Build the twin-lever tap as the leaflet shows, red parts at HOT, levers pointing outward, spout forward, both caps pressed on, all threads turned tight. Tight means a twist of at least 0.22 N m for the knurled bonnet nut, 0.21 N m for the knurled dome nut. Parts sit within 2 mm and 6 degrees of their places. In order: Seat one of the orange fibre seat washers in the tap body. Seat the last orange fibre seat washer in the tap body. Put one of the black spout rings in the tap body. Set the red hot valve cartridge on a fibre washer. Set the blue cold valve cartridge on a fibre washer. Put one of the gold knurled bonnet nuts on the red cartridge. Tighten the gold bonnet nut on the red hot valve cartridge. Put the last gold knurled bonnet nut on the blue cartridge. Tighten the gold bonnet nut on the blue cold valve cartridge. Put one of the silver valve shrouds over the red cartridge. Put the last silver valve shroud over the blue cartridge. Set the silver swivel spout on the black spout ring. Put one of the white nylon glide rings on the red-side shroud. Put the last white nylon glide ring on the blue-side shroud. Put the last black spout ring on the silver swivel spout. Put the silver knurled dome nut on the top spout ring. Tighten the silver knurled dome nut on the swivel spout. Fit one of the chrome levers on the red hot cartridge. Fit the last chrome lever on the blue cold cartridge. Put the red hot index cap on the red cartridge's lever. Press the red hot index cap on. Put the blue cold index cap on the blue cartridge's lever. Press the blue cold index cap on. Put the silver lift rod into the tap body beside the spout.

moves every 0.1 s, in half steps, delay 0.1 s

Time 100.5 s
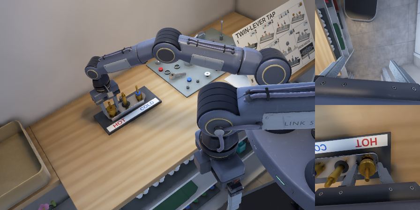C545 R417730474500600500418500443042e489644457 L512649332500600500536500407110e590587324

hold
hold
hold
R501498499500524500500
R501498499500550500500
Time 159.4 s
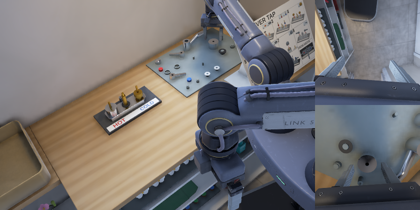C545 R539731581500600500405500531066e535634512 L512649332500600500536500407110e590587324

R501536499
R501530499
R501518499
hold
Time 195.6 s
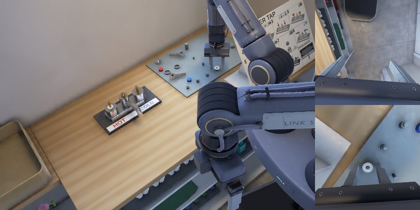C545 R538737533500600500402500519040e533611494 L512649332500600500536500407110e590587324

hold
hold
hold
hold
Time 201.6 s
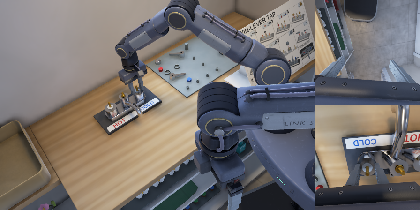C545 R446724494500600500419499441034e503620466 L512650332500600500536500407110e590587324

R507452498500500500518
R514434500
R537436507500502500500
R571454518
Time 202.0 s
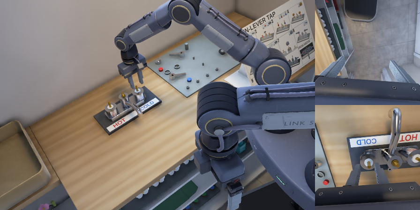C545 R451712496499600500419499442044e509612465 L512650332500600500536500407110e590587324

R593478530500502500500
R600492539500502500500
R598500545500504500500
R596504549
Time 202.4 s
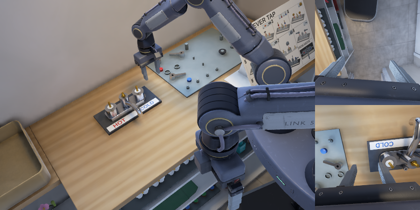C545 R472711504499600500418499443052e521603469 L512649332500600500536500407110e590587324

R594506552501502499500
R594508555501504499500
R591508558
R589510560500502500500
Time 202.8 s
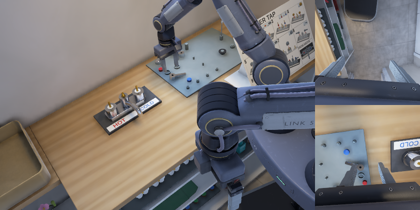C545 R489713515499600500417500445052e529600474 L512649332500600500536500407110e590587324

R587512560500502500500
R587512563500504500500
R587512563
R585514564500502500500
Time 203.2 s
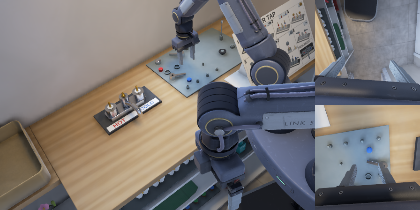C545 R510716530499600500416499446052e533601480 L512649332500600500536500407110e590587324

R584516565500504500500
R583516567
R581516566501502499500
R581518568501502499500
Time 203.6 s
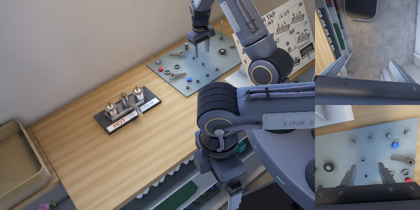C545 R527720545500600500414500448052e535605489 L512650332500600500536500407110e590587324

R581520568500504500500
R578522568
R570524563500502500500
R563526556
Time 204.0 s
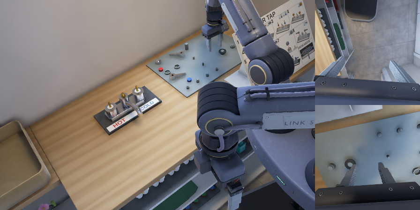C545 R541725558500600499414499450052e538614500 L512649332500600500536500407110e590587324

R548526542503502500500
R531524529503502500500
R516518515
R507508504
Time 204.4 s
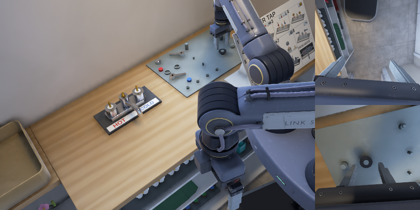C545 R548730565500600500413500451052e540620506 L512649332500600500536500407110e590587324

hold
hold
hold
R504512498
R504528498
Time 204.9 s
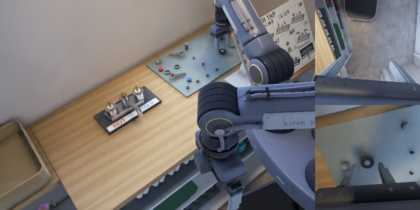C545 R549730565500600500413500451052e540621506 L512649332500600500536500407110e590587324

R503534497
R501526499
R501514499
hold
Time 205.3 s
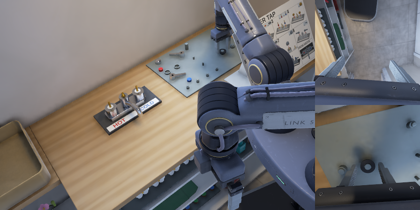C545 R549737565500600500413500451052e540624509 L512649332500600500536500407110e590587324

hold
R501498499499500501481
hold
hold
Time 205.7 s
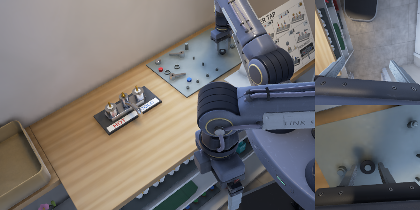C545 R549737565499600500413499451052e540624509 L512649332500600500536500407110e590587324

hold
hold
hold
hold
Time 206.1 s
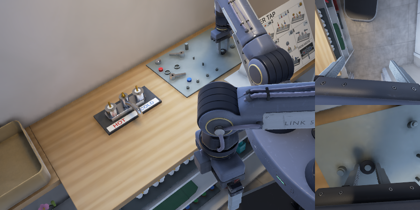C545 R549737565500600499413499451037e540624509 L512649332500600500536500407110e590587324

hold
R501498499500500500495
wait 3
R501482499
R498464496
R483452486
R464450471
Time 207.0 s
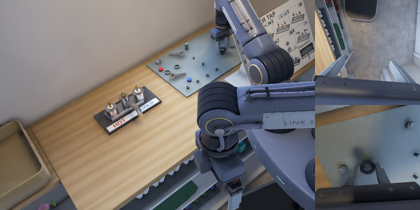C545 R548732564500600500413499451037e540620506 L512649332500600500536500407110e590587324

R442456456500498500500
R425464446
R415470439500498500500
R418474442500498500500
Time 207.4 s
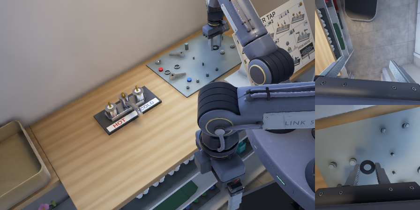C545 R532723553500600500414500450038e536611496 L512650332500600500536500407110e590587324

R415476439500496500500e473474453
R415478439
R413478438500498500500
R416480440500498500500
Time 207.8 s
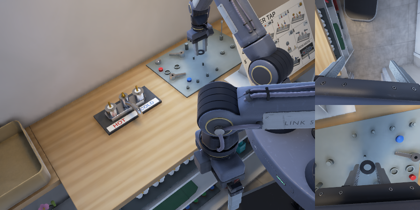C545 R515719542500600500414500448037e531606486 L512650332500600500536500407110e590587324

R419482440499496501500
R416482440
R416482440500498500500
R415484439500498500500
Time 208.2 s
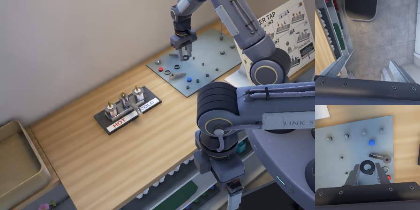C545 R494715527500600500416500446037e526604479 L512650332500600500536500407110e590587324

R415486439500496500500
R416486437
R415486439499498501500
R413488437499498501500
